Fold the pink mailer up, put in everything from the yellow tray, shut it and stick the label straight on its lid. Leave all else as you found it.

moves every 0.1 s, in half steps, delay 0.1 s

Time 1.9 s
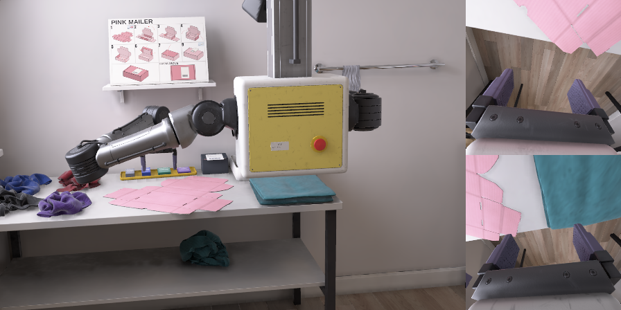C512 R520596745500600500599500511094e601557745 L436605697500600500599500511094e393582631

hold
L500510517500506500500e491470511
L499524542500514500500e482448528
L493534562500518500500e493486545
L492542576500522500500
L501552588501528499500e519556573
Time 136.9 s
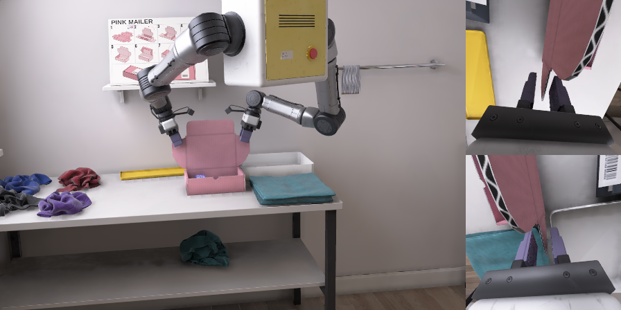C512 R508602804467594495486501599023e593576767 L441602795534594503512499401022e432532717

R500500500500500500496 L500500500500500500496
L500500500
R500500500500500500496 L500500500500500500496
hold
R500500500500500500496 L500500500500500500496
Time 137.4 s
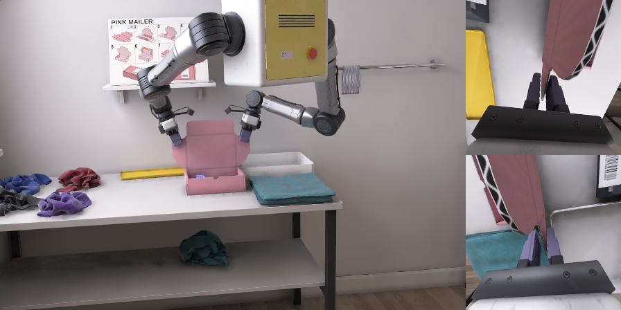C512 R508602804467594494486501599015e593576767 L441602795534594503512499401013e432532717

hold
R500500500500500500497 L500500500500500500497
hold
R500500500500500500497 L500500500500500500497
hold
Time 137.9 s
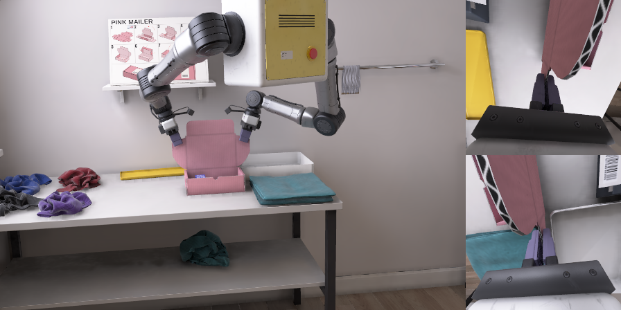C512 R508602804467594494486501599003e593576767 L442602795534594503512499401003e432532717

hold
L500500503500500500505
hold
R500500500501500501505
L500500500
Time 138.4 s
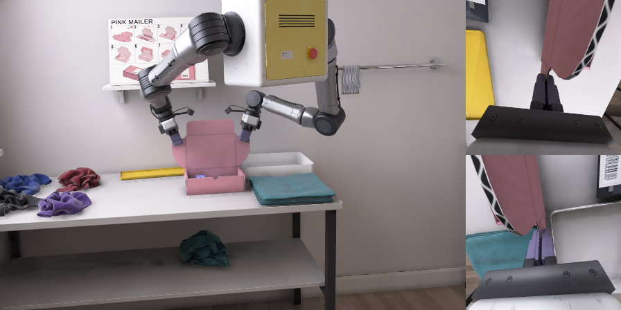C512 R508602804467594494486501599002e593576767 L441602795534594502512498401002e433532717

hold
hold
hold
hold
R500498497500516500500 L502500496501484499500
R502498493500532500500 L502500490501468499500
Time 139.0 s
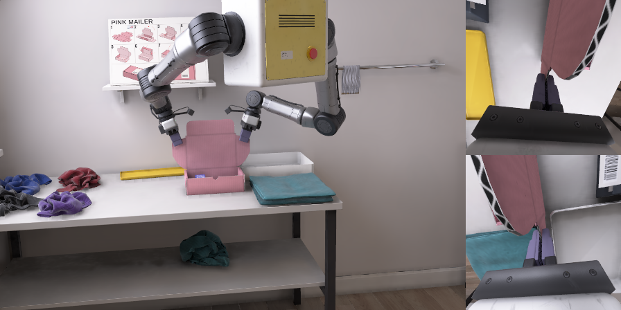C512 R509602804467594496490500599003e593576766 L442602795534594504516499401002e431532716

R499500487501538501500 L503500486503462500500
R499500487501538501500 L503500486503462500500
R499500487501538501500e488520456 L503500489503462500500e467500468
R497500489503538503500 L503500489503462500500e470498471
R498500486503538503500 L505500487503462500500e473500468
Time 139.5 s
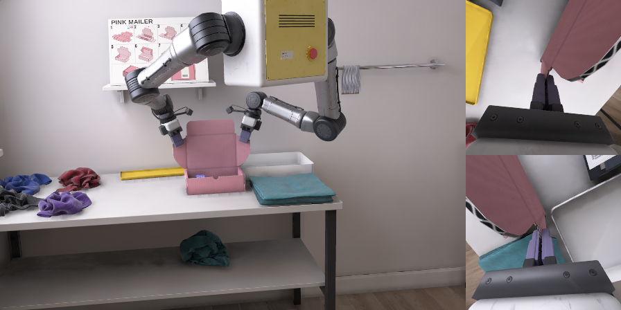C512 R508602801467594509524499597003e591581756 L443602792530594518548501412002e422533706

R498500486504538502500 L506502486504460499500e474504467
R496502484506538503500 L507502487504460499500e477502470
R495502486506538503500 L507502487507462499500
R493502484507538504500 L507502487507462499500
R493502484507538504500 L509502486507462499500
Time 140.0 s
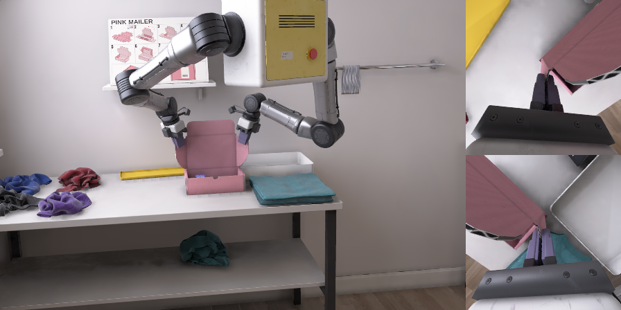C512 R508602797471592525556495583003e587585744 L444602789521592532575505434002e416534698

R495502483508538506500 L510504485509460497500
R493504484508538506500 L510504485510462496500
R493504484510536507500 L510504485510462496500
R493504484510536507500 L510504488510462496500
R492506483510536507500 L510506488511462495500
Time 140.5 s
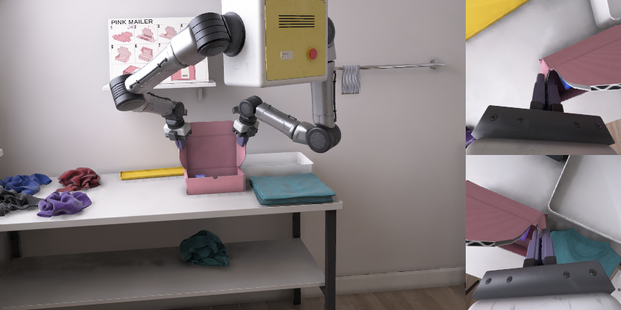C512 R506603793477589540578493562002e582587733 L447603785511589545592508461002e414537692

R492506483511538509500 L512508486513462493500
R492506483512538510500 L512508486513462493500
R492506483512534510500 L512508486513464493500
R493506487508528509500 L510506490510470493500
R495506491507522507500 L507506493509478495500
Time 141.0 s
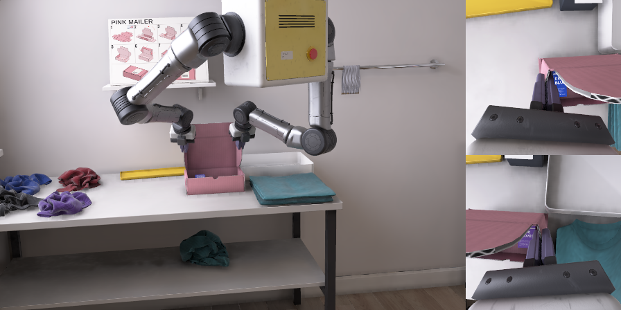C512 R504605789487582556595495530002e574587716 L450605781498582557600505497002e417549683

R494504494507518507500 L506506494509482495500
R496506493507518507500 L506506494509482495500
R495504491507518507500 L507506493509482495500
R495504491505518509500 L507506493509482495500e514520486
R496506493505516509500 L507506493509482495500
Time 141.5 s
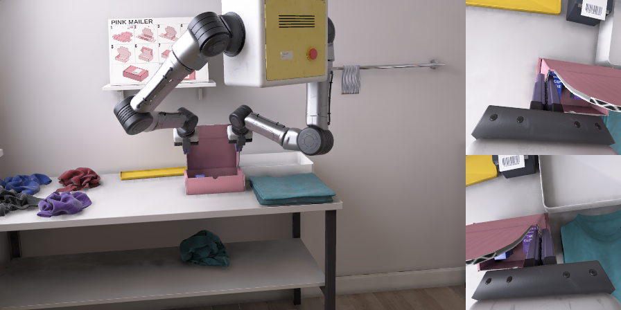C512 R503606787492577563599500513002e571586709 L451606780491577563599500514002e421555678

R497506491508516509500 L507506493511484495500
R500512486517510506500 L506512489520490498500
R502518479527502505500 L505518482527498502500
R503524475532498505500 L503524475532500505500
R505526476532498505500 L503526475532502505500
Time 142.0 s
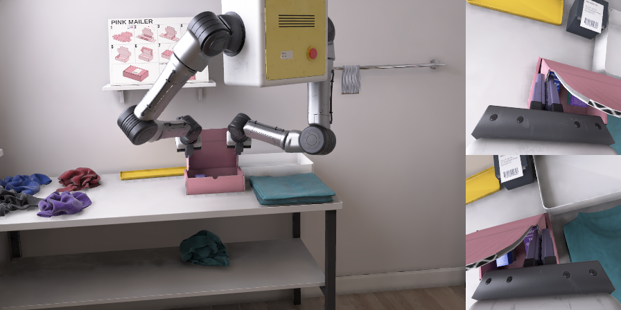C512 R503610783492563577600504507002e575584702 L453609776487564576598496521002e426564668

R503526480531498504500e533496488 L502526479532502505500
R503526480532498502500e527498496 L502526482532502505500
R503528483532498502500 L502526484534500507500
R503528483531500504500 L502526484534500507500
R502528487528500504500 L502524487530500505500e587548456
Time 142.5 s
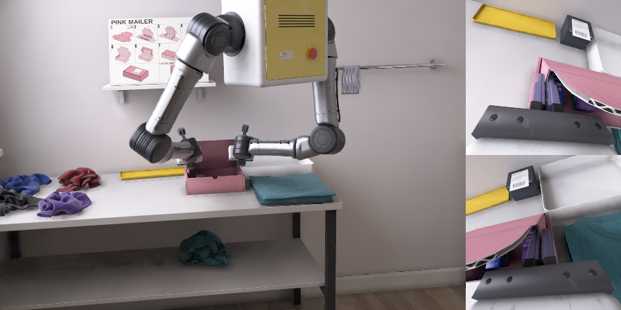C512 R504616778490537592599504510002e581584701 L453616771485537592598495518002e441576653

R502526490525500503500 L503518494530502505500e614550466
R502520493521498502500 L502518493521500505500e627544474
R500510497510498502500 L500516492e587526484
R499504499 Le533510494
hold
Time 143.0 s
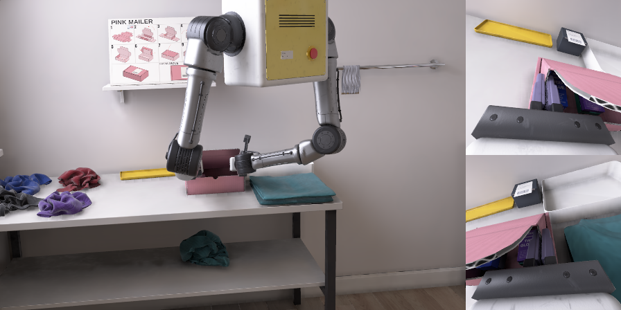C512 R504621777488523597599504511002e582584704 L453621769485523596598495517002e464585647

hold
hold
R500500500
hold
hold
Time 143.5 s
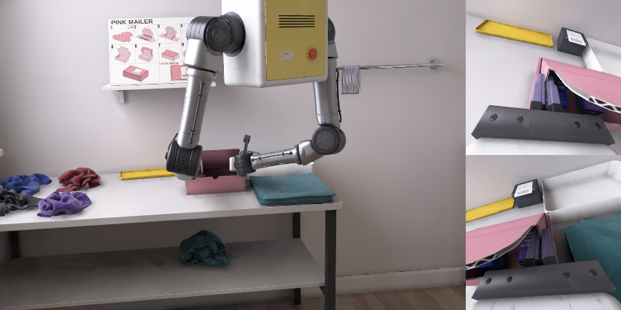C512 R504620777488523597599504511002e582584704 L453621770485523596598496517002e462585647

hold
hold
hold
hold
hold
R500500500500500500511
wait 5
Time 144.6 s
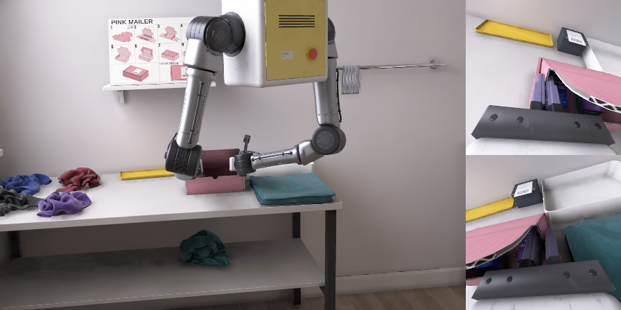C512 R504620777488524596599504511013e582584704 L453620770485524596598496517002e462584647

R502498496500500500515
R508492468
R517484437497496500500
R535482447489486497500 L501500499
R553484483483476494537
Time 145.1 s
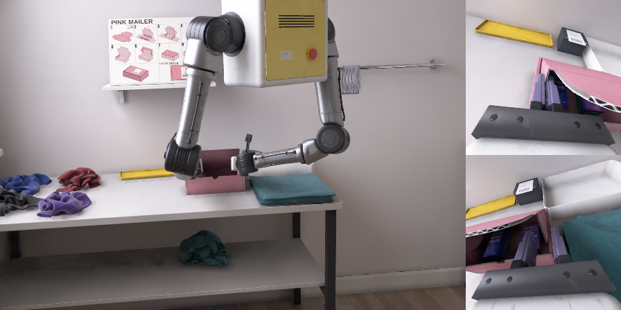C512 R508618767484527595599504515028e589582698 L453620769485524596599496517002e462584648

R554486510480470494500
R543490517479470492500
R526492522478470494500
R513494529478470494500
R502496534479470495500
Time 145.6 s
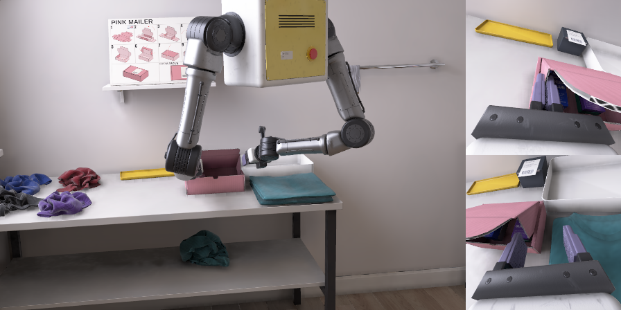C512 R517615772463546580591504541065e609578705 L453621770485524596598496517002e462585647

R498496535479470495500
R498498535478468494500
R498498535476468492500
R496498534478470491500
R496498534478470494500
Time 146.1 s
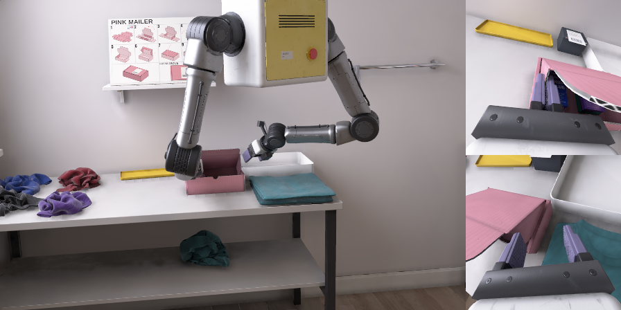C512 R516614781447562557577508563065e620575735 L453621770485524596598496517002e462584647

R498498532478470494500
R499498534476468492500
R498498532476468492500
R496498531478470494500
R494498528478470494500
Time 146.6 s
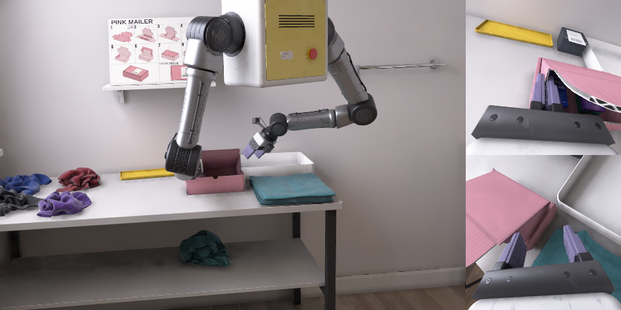C512 R516614790439575527558519580065e623562766 L453621770485524596598496517002e462584647

R489500527476470492500
R485502525476470492500
R482504522476470492500
R478506521478470494500
R474506519478470494500
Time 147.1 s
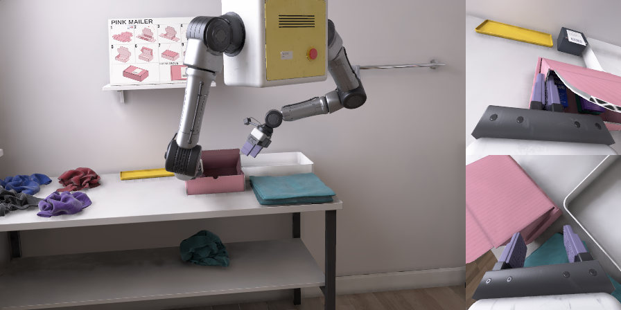C512 R512615796441581495536532587065e615551788 L453621770485524596598496517002e462584647

R467506515476468492500
R463508513476468492500
R462510512478470494500
R460510510478470494500
R460510510478470494500
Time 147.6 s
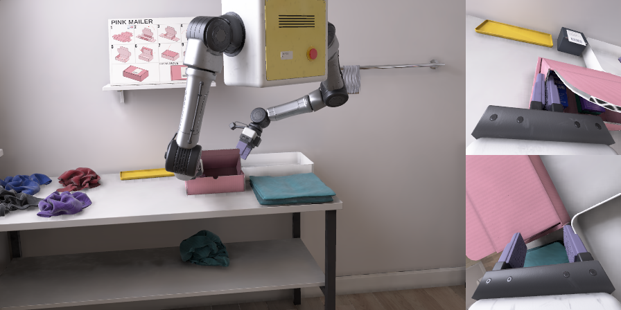C512 R503617800452580463515549586065e598552795 L453621770485524596598496517002e462584647

R459510512478468494500
R460512513479468492500
R460510513479470492500
R462510509480472494500
R466512505483476494500
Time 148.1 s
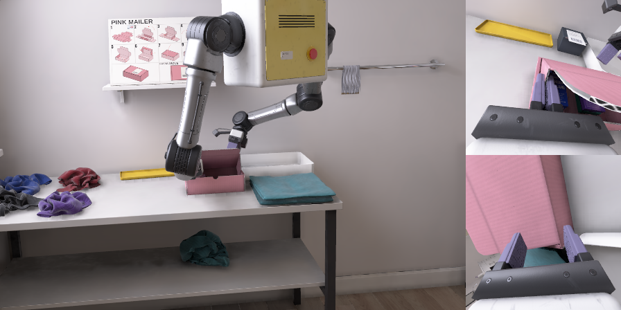C512 R492620803471572437495565576065e572555796 L453621770485524596598496517002e462585647

R472518494487484495500
R479522481493490496500
R485528473
R487528471
R492520480
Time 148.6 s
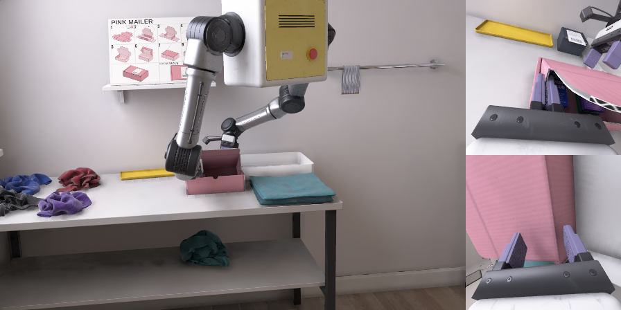C512 R487625799479568430490570571065e559556794 L453621770485524596598496517002e462584647

R497506491
hold
hold
L500500500500500500511
hold
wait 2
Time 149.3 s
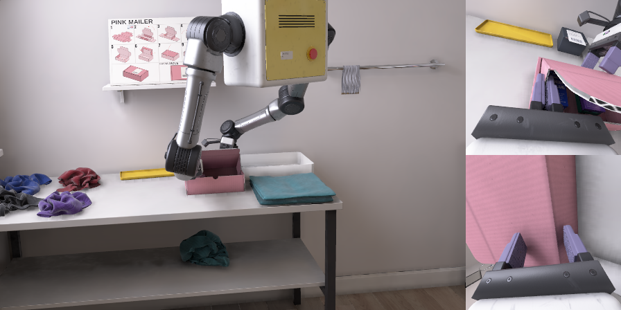C512 R486626797479568430490570571065e559558792 L453621770485524596598496517004e462584647

hold
hold
L502498496500500500487
L511490465
L526478431497500500500
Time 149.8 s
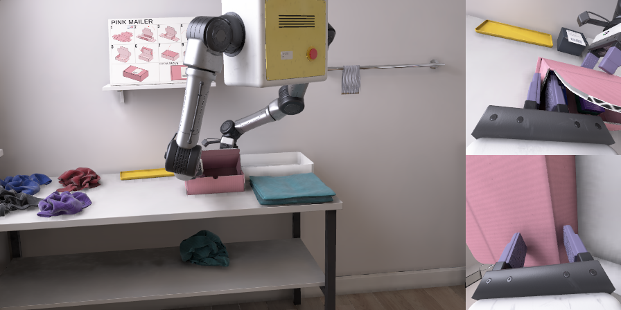C512 R486626798479568430491570571065e559558792 L454619768485523596598496517013e461584645

L558472434492500500500
L590468464487502498500
L608468489484502498500e480494508
L609468490483502500500e495502518
Re501496504 L602466488480502499500
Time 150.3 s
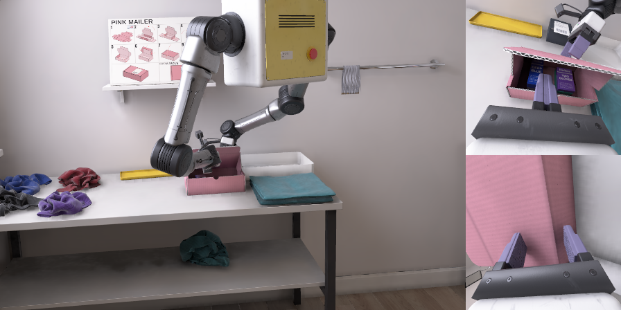C512 R486626797479568430491570571065e559558792 L476612757485535593599497517000e454582639

L588464491476502498500
L569458495470502498500
L555454497465504498500
L538454505469504499500
L522460512477504499500
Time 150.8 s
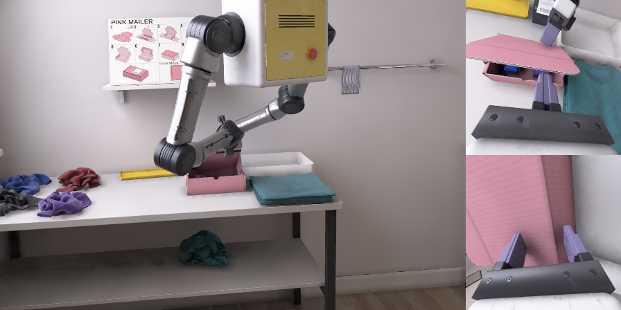C512 R486626797479568430491570571065e559557793 L494601756488558581599500515000e456583650

L510476510
hold
L500500500
hold
L501500501
R500502494500498500500 L501502507500498500500
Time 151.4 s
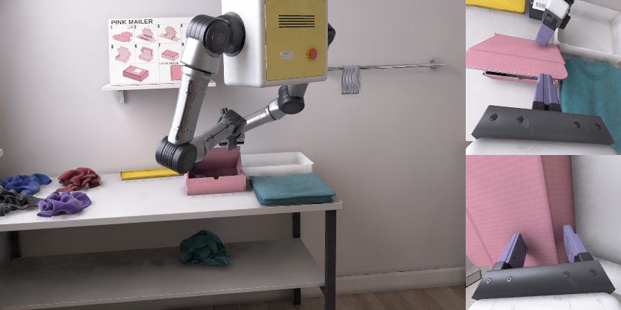C512 R486626797479568430491570571065e559557793 L495598757489561578599500514000e456583653

R502502490499496501500 L501506513499494499500
R502502490499496501500 L500510514
R502502493500498500500 L500512511
L498520507e496498507
R502504496503500500500 L498528507
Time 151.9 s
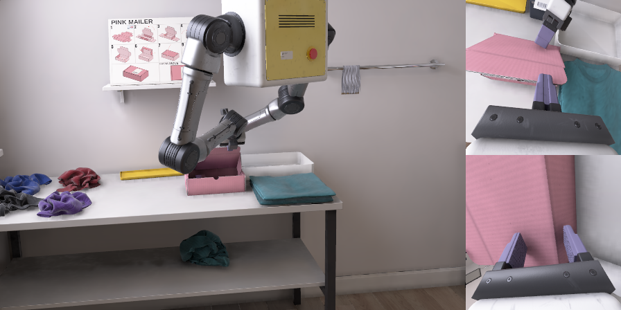C512 R486626796480568429489570570065e558557793 L495599759488562578599499516000e458583655

R500504494 L497534503
R502504490503500500500 L499538499
L499542499
L499544501
L497544503
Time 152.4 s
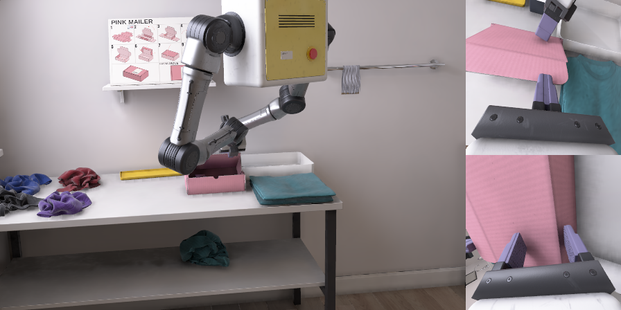C512 R486626797479571432488567573066e560557793 L496607757488562578599499516000e459584652

R503504486497500500500 L498544507
L497544514
R502504487499498499500 L495544518501500501500
R502506487501498499500 L494542525e504500521
R502506487503500500500 L494542528
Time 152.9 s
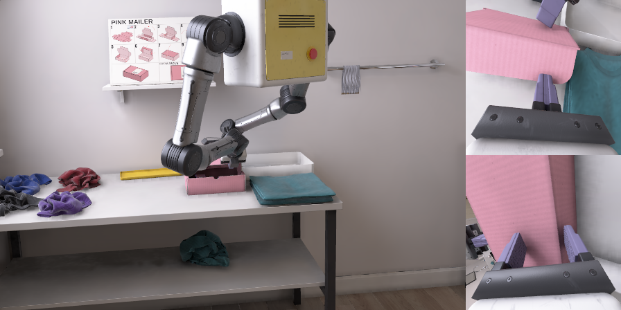C512 R486626797479571433488567574066e560557793 L496618759488562577599500516000e461584652

R502508487506500500500 L494538528
R502508490507500502497 L495532524
R502510490507500502500 L495526521
R502508490507500502500 L494522520
R502508490506500500500 L495514513
